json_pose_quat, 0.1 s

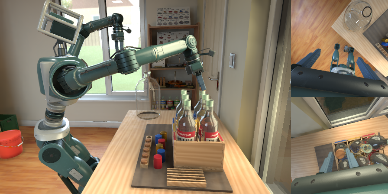R 611 -443 307, 31 -17 -94, -48 -88 0, 37. L 388 151 460, 0 0 -100, 0 -100 0, 110. Base. Camera 30 -1167 509, 36 89 -26, 92 -38 -3
{"right": {"position": [0.611, -0.443, 0.307], "rotation": [0.043, 0.953, -0.246, 0.173], "gripper": 0.037}, "left": {"position": [0.388, 0.151, 0.460], "rotation": [0.000, 1.000, 0.000, 0.001], "gripper": 0.110}, "base": [0.000, 0.000, 0.000]}

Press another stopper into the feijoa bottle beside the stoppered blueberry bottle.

{"right": {"position": [0.603, -0.439, 0.329]}}
